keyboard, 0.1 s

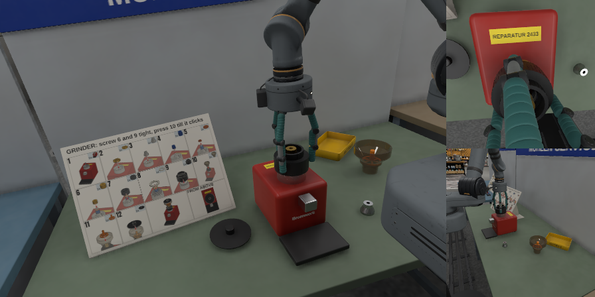R 128 348 614, 2 100 0, 57 -1 82, 83. Base. Camera 542, -5 44 90, 99 12 0

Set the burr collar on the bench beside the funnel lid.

> f1 x9
